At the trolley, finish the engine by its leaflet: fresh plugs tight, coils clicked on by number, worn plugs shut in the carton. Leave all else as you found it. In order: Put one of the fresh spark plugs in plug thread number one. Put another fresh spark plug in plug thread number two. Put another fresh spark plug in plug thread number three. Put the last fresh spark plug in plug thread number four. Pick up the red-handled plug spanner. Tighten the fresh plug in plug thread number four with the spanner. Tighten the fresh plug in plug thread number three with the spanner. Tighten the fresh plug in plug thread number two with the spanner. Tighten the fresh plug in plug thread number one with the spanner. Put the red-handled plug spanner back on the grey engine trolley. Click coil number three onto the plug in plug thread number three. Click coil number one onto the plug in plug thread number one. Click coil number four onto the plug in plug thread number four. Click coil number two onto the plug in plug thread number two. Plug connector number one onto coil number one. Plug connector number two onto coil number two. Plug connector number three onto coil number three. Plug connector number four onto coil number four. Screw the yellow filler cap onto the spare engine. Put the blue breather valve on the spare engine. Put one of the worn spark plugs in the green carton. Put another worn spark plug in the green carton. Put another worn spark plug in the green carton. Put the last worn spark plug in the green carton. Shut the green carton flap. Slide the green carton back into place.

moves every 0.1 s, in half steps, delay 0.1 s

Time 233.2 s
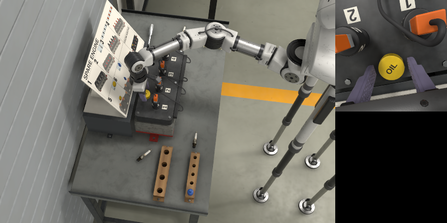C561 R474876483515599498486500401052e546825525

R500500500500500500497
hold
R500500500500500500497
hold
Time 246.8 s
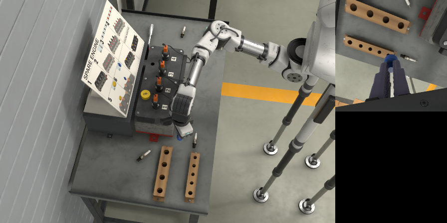C561 R510855426501600499460501592008e546802509

R469468603500510500500
R469468603500508500500
R469468603502508499500
R470468605502508499500e531488554
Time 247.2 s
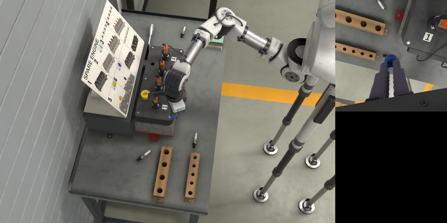C561 R503848447500600499466501594008e551800523

R469468603500510500500e533484548
R469466603500510500500
R469468603500510500500
R469468603500508500500
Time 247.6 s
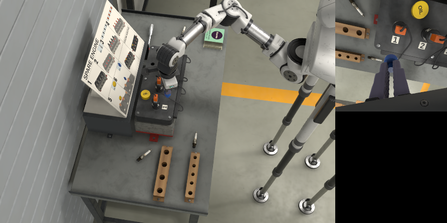C561 R497841469501600499472501596008e558798534

R469468603502508499500e524492528
R469468603503510501500e523488522
R469468603501510502500e519490519
R470468605500508500500e515494515
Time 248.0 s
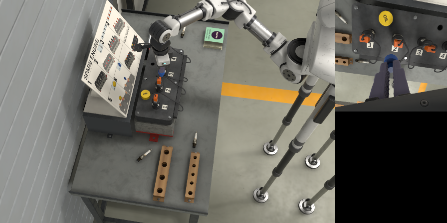C561 R490835490501600499478501598008e563797540

R470468605500508500500e509494509
R470476605503510501500e505496504
R471490602503510501500e502502504
R473524589500508500500e499516512
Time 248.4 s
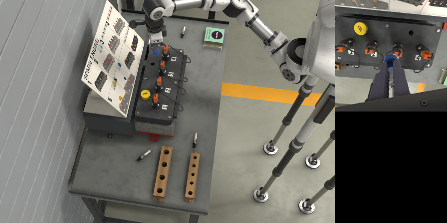C561 R484828512501600499485501599008e565796542

R478562569500506500500e500532521
R486594542e505544531
R495608516e506550533
R499612503e505552531
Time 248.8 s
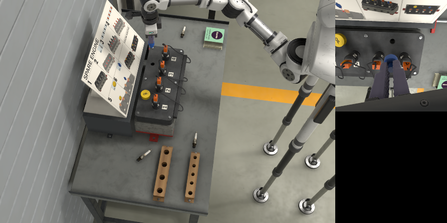C561 R480839526501600499489501599008e565802546

R499608498e505552527
R500596500e505546522
R500578500e503534514
R500546500e502520508
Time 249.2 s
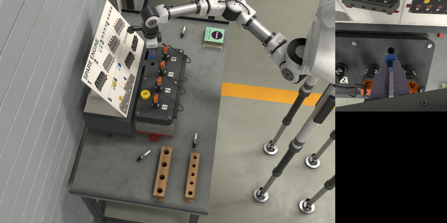C561 R480861527501600499489501599008e566812552

hold
hold
hold
R501510497
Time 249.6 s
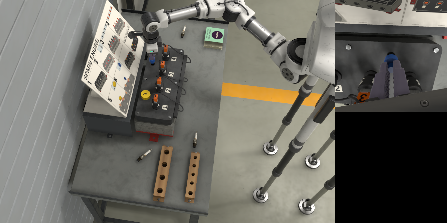C561 R480867527500600499489501599008e566815553

R501522497
R502526499
R500522500
R500512500
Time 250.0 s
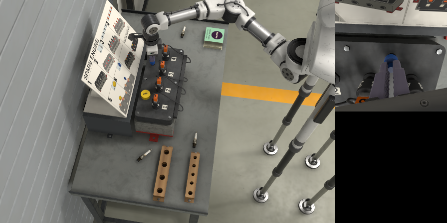C561 R480870526501600499489501599008e566817553

hold
hold
R500516500
R499526498
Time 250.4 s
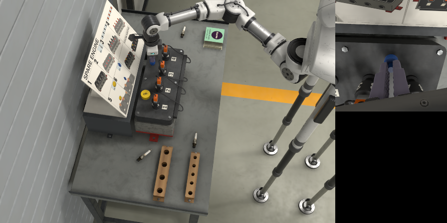C561 R480871526500600499489501599008e566817553

R499530498
R499532498
hold
hold
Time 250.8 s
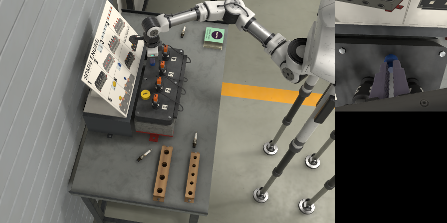C561 R480874526500600499489501599008e566819554

R499522498
hold
R499520498
R499508498
R499496498
R499494498
hold
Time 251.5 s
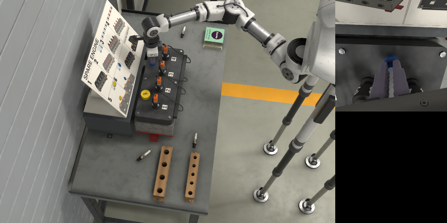C561 R480874526500600499489501599008e566819554

hold
R499496498500500500518
R499500498
hold
R500500500
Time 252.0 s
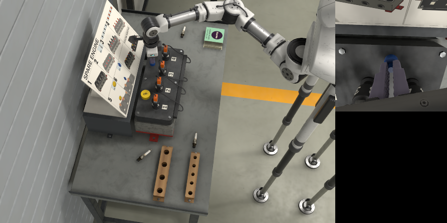C561 R480874526501600499489501599011e566819553

hold
hold
hold
hold
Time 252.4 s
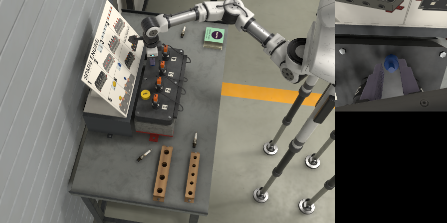C561 R480874526501600499489501599026e566819553

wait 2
R500468500500500500518e503480496
R501432497e501460490
R501404490e500450484
R500398479500496500500e495450478
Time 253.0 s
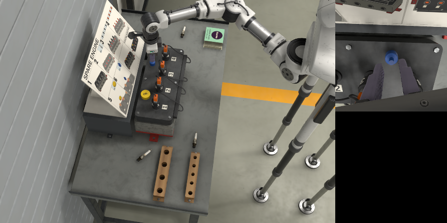C561 R480865526501600499489501599027e566815553

R499410453503490501500e488454470
R499432423504486500500e478462460
R501464402505482497500e471478454
R500488391505480497500e467488452
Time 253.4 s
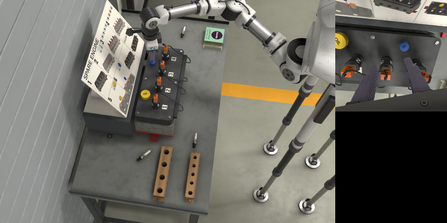C561 R480848515500600501482499598044e564806547

R500504386505478497500e463494447
R500508386505478497500e462498443
R501506388505478497500e462500439
R501506388506480499500e461498432
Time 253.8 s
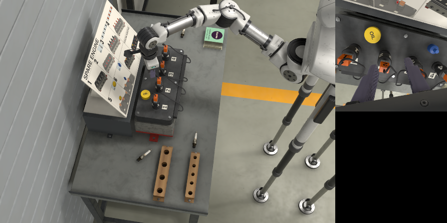C561 R480848492502600506467495594044e556804536

R498506387506480499500e463500427
R498508387505478497500e463502420
R500508386504478495500e467504413
R501508388505480497500
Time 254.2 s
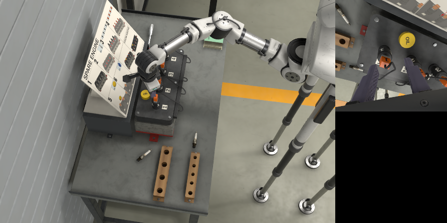C561 R480850468503599510453492588044e549804521

R501508388505480497500
R500516391507478496500
R499536398504480495500e481520406
R500560411504484498500e485526422
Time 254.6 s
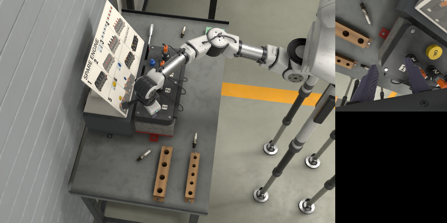C561 R480853446504599515440490579044e543806501

R499584439502490499500
R500602466502494499500
R498612488
R500614496500498500500e493550508
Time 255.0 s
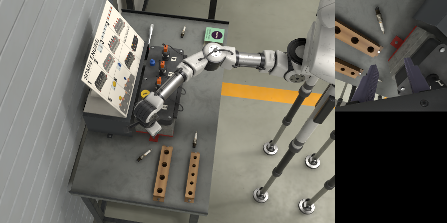C561 R480871434504598517434490575044e540815490

R500614500
R500610500
R500598500
R500580500e499534498
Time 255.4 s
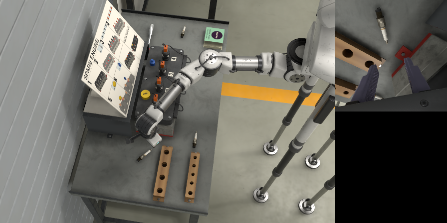C561 R480894434504598517434490574044e539826490

R500546500e498520496
Re501506502
hold
hold
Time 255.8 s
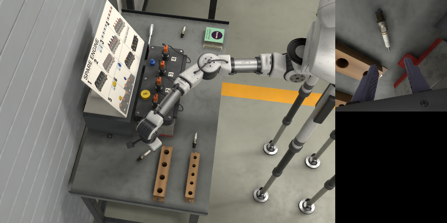C561 R480902434504598517434490574044e538831490

hold
Re502478495
Re501464488
Re504452486
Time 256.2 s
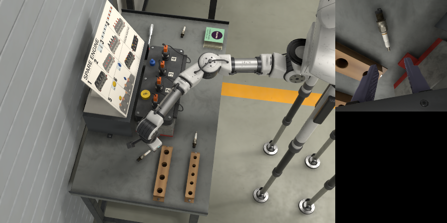C561 R480902434504598517434490574044e539830490

Re504452482
Re506454478
R499500498e507460476
Re509462475
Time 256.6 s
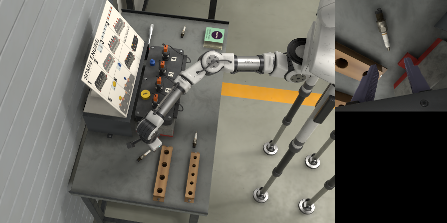C561 R480902434504598517434490574044e539820486

R500498500
hold
hold
hold
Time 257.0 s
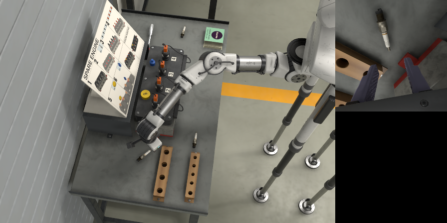C561 R480902434504598517434490574044e540815483

hold
R500520500499500494476
R499540503500500487500
R498560505500500479500
R500564504501502477500
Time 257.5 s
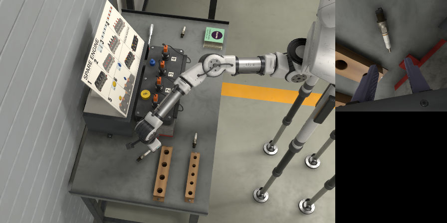C561 R480906434509598517434493575044e540820481

R504558507500502484500
R506542506
R503522505
R503508501
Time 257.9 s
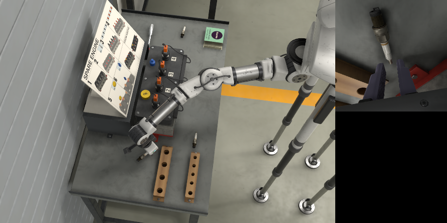C561 R481917436520597517434501575020e540833476

hold
hold
R498468501500500500524
R500434500
